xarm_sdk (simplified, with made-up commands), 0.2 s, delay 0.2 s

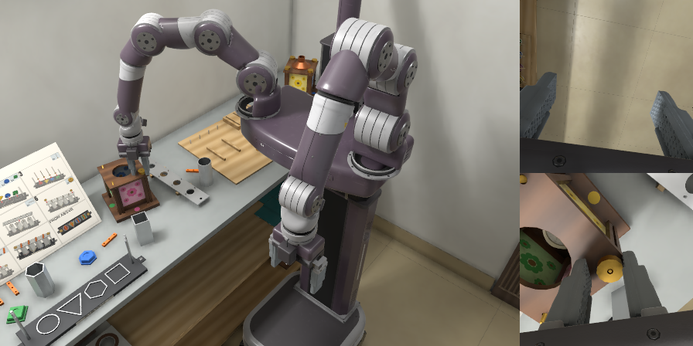R 292 -507 160, -1 0 -100, -69 72 1, 33. L 389 207 332, 0 0 -100, 0 100 0, 94. Base. Camera 874 542 1108, -57 -51 -65, -66 75 -1
right.set_servo_cartesian([291.6, -506.9, 160.4, 179.6, 0.0, -136.4])
right.set_gripper_position(300)
left.set_servo_cartesian([389.3, 207.3, 332.0, 179.9, -0.1, 180.0])
left.set_gripper_position(850)
base.move(0.0, 0.0, 0.0)

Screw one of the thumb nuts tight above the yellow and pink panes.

right.set_servo_cartesian([290.9, -506.8, 160.6, 179.9, 0.1, -82.1])
left.set_servo_cartesian([389.1, 207.3, 332.1, 179.9, 0.0, 180.0])
base.move(0.1, 0.0, 0.0)
